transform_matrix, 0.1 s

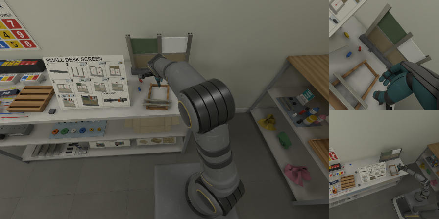R 562 148 186, 0 -3 -100, 100 -9 0, 24, tips 13 21 105, 18 57 106, 4 58 105. Base. Camera 13 155 694, 59 -4 -81, -6 -100 0
matrix: 0.095 0.995 -0.001 0.562 0.995 -0.095 -0.032 0.148 -0.032 0.002 -0.999 0.186; gripper: 0.024; thumb: 0.013 0.021 0.105; index: 0.018 0.057 0.106; middle: 0.004 0.058 0.105
base: 0.000 0.000 0.000

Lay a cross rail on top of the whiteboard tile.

matrix: 0.117 0.993 0.001 0.572 0.993 -0.117 -0.011 0.160 -0.010 0.002 -1.000 0.115
